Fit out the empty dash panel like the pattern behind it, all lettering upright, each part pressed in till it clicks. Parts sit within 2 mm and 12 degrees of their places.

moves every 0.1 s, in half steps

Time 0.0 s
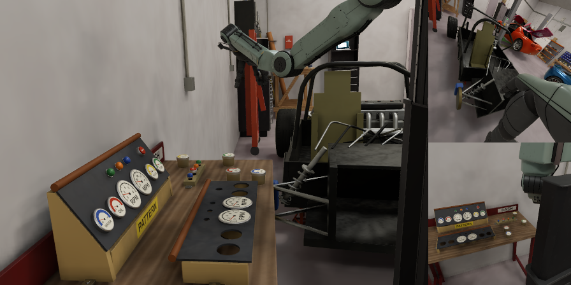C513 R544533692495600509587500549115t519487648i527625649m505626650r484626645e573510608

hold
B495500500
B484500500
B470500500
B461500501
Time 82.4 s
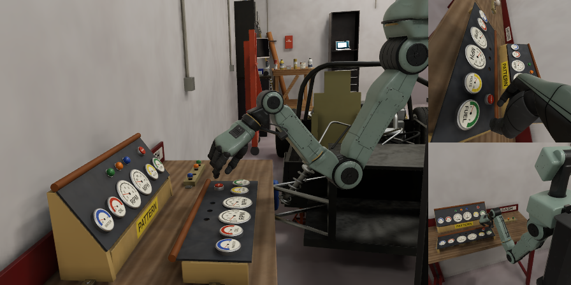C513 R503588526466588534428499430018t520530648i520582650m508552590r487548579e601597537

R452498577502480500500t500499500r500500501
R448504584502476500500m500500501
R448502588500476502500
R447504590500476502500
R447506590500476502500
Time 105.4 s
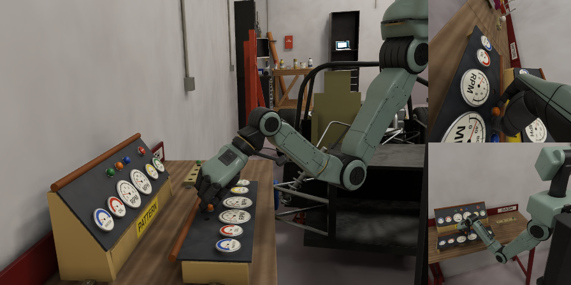C513 R493595478462588529436497423014t519533648i520580650m509553579r486549572e596591517

R500498500t500496500m499500506r500498507
R500490500i500499500m500500503r500500505
R500482500t500500501m500500503
R502476502t500503500r500500502
R503476504
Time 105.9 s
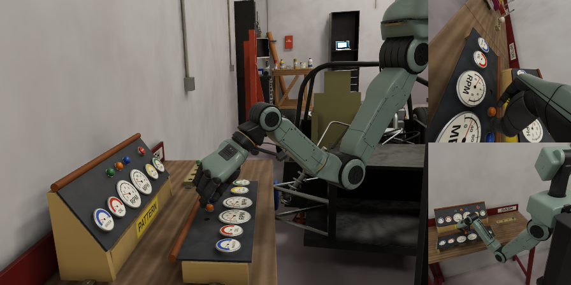C513 R493591478461588529436497423015t520532649i520579650m508553586r486549579e595590516

R508484511m500500503
R513492516
R516498517
R513502516m500500502
R510508510m500500501
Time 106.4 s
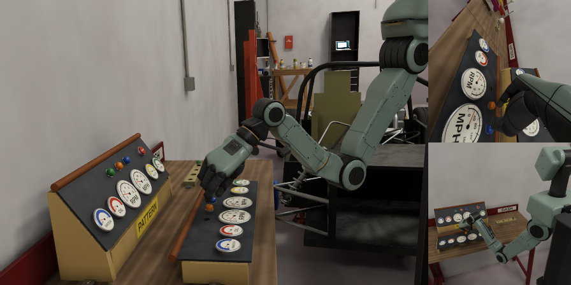C513 R496590482461588529436497423013t520533648i520579650m508552589r486548579e596591518

R505510503
R500512500
R500514500
R500520502
R500530502
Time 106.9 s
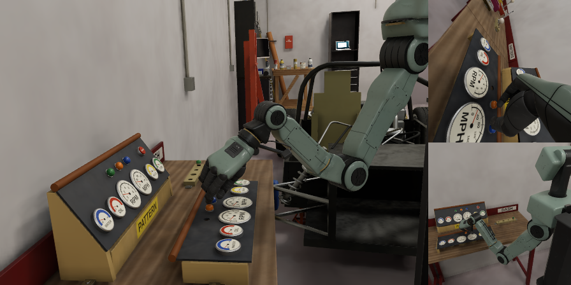C513 R496591482460587528436495424013t520533648i520579650m508552589r486548579e598592519

R500538500
R500542500
R500542502
R500542502
Ri500500501
hold
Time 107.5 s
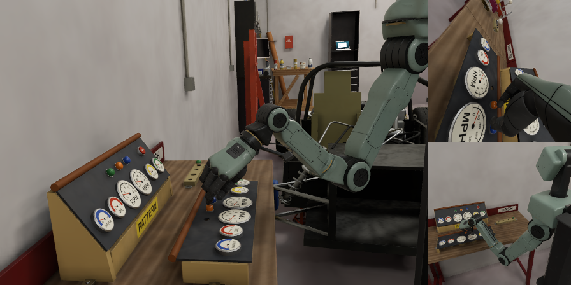C513 R497592482458586527436493424013t520533648i520578650m508552590r486548579e600594520

R498538500506500491500
R498518500
R498498500
R496490503
R498482511t500499500i500502500
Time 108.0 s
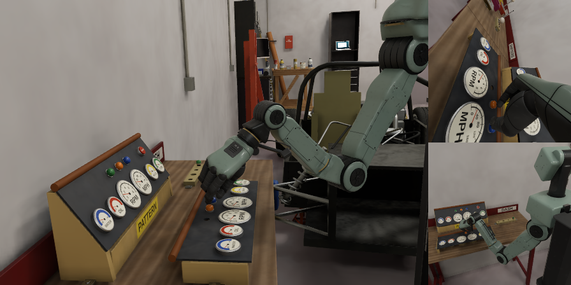C513 R496591482461587529436497424013t520533648i520579651m508552590r486548579e598592519

R499478533t500497500i500503500
R495482554
R491490575
R488494592
R488498602502498500500
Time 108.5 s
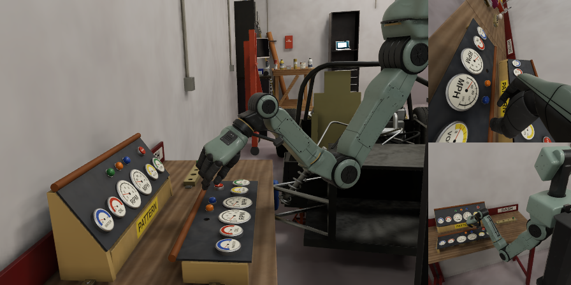C513 R495587499461587529436497423018t519530648i521582651m508552590r486548579e595592526

R489500606
R489502606
R489502606
R489502606502500500500
R489502606
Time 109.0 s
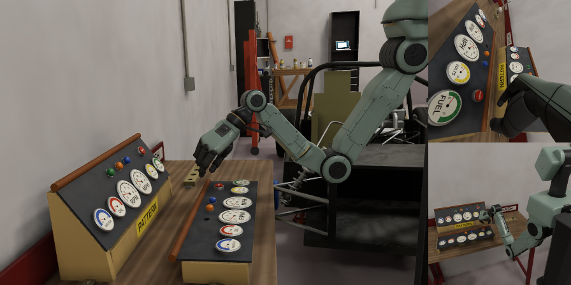C513 R491587531461587530437498423018t519530648i521582651m508552590r486548579e594593539

R489502606502498500500
R489504606
R489502604
R489502604
R489502606502500500500
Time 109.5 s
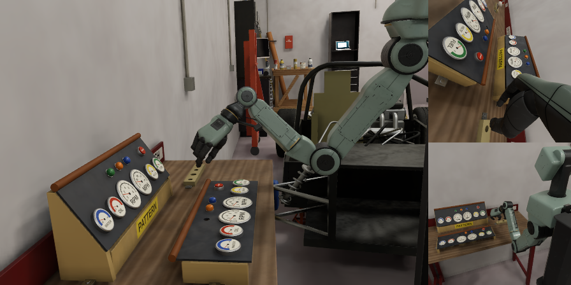C513 R488588557461587530438498422018t519530648i521582651m508552590r486548579e592590553

R489502606502498502500
R489502604
R489504606
R489504606502500500500
R489504604
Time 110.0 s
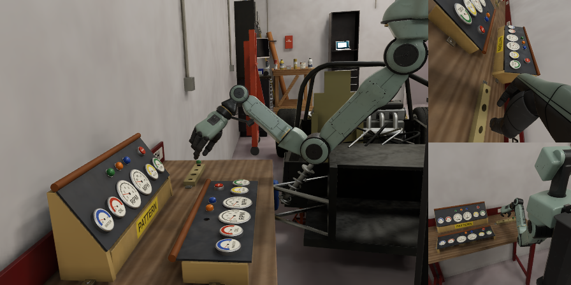C513 R485589590460587530439499421018t519530648i521582651m508552590r486548579e589585567

R488506602
R489508596502498500500
R492514581
R494516560
R497518535
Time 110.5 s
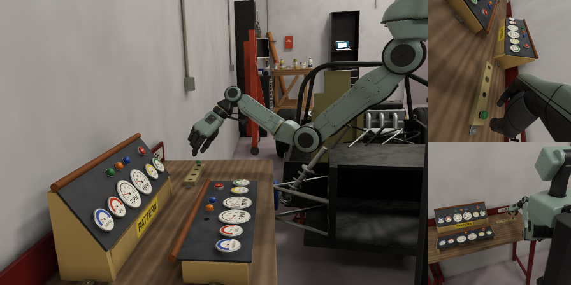C513 R483592611460587530440500420018t519530648i521582651m508552590r486548579e586577580

R499514515
R501510504
hold
R500500500
hold
hold
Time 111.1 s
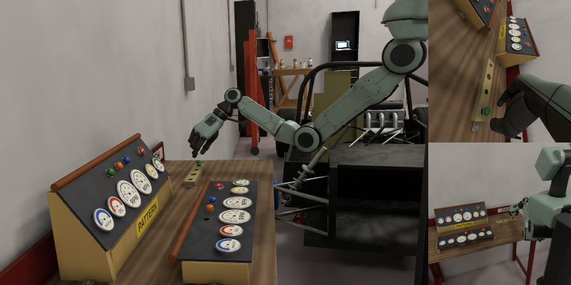C513 R482594613460586531440500420018t519530649i521582651m508552590r486548579e586577580

R498508498500500502500
R498518498
R500524498
R498524500
R500524500
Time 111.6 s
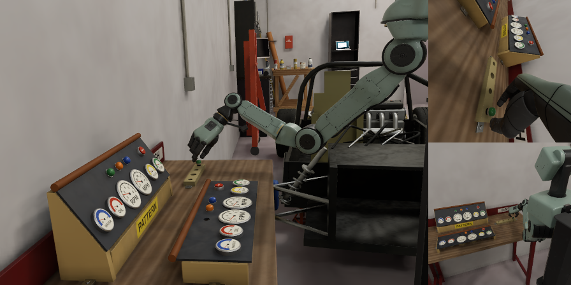C513 R482600613459586531440500420018t519530649i521582651m508552590r486548579e588579579

R500522500t500502500i500496499
R500514500t500506500i500493499
R500508500t500509500i500494500
Rt500510500i500496500
Rt500504500i501496500
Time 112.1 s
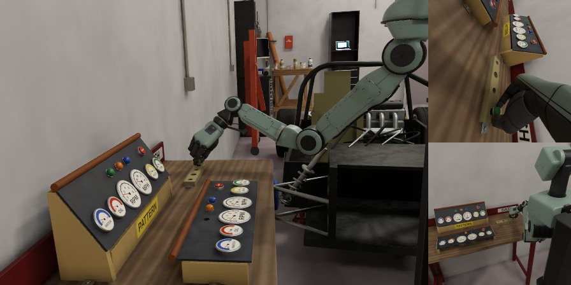C513 R482603613459586531440500420006t519539649i521576650m508552590r486548579e588580579

Rt500499500i500499500
Rt501504498i501493498m500500499r500500499
Rt502511496i502488496m500499496r500500497
Rt502516495i503484495r500500496
R500494500m500500496
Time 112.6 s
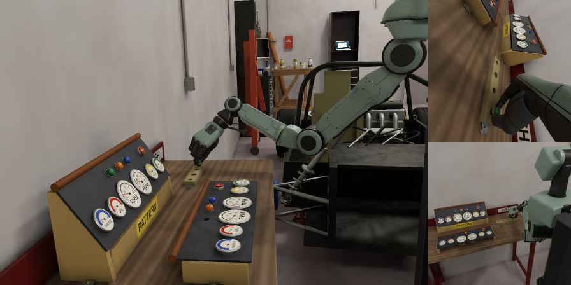C513 R482602613459586531440500420004t520539648i522573650m508552586r486548576e588580579

R500488500m500500496r500500497
R500480500m500500496r500500497
R500474500m500500496r500501497
R500470500m500500496r500501497
R502470500
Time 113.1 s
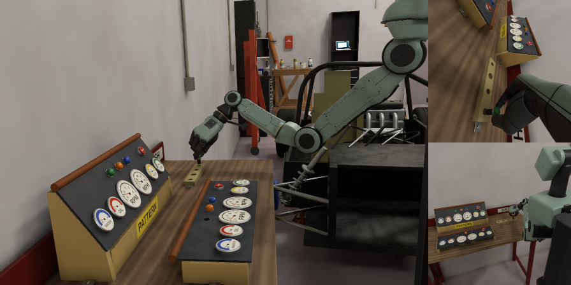C513 R482596613459586531440500420004t520539648i522572650m508552580r486549572e587578580

R500474500i501487496m500500496r500501497
R500480500
R500488498
Rm500502499r500501498
R500500500
hold
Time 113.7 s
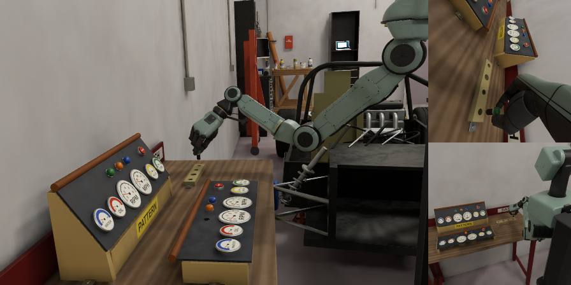C513 R482592613459586531440500420005t519539648i521573650m508554576r486551568e586577580

hold
hold
R500492498
R500484492
R501476475
R503474454
